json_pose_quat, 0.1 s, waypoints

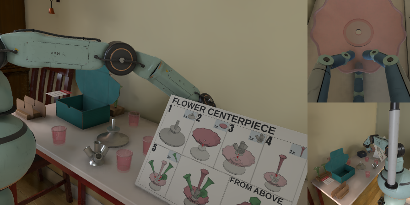R 545 -585 807, 7 -67 -74, -90 28 -33, 19, tips 0 -17 147, 15 9 146, -15 9 146. Base. Camera -356 -841 1306, 77 55 -31, 61 -79 9
{"arm": {"position": [0.545, -0.585, 0.807], "rotation": [0.166, 0.511, -0.781, 0.318], "gripper": 0.019, "thumb": [0.000, -0.017, 0.147], "index": [0.015, 0.009, 0.146], "middle": [-0.015, 0.009, 0.146]}, "base": [0.000, 0.000, 0.000]}

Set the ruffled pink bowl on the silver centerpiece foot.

{"arm": {"position": [0.546, -0.585, 0.808], "rotation": [0.164, 0.509, -0.782, 0.321], "gripper": 0.018, "thumb": [0.000, -0.015, 0.147], "index": [0.013, 0.008, 0.146], "middle": [-0.014, 0.008, 0.146]}}
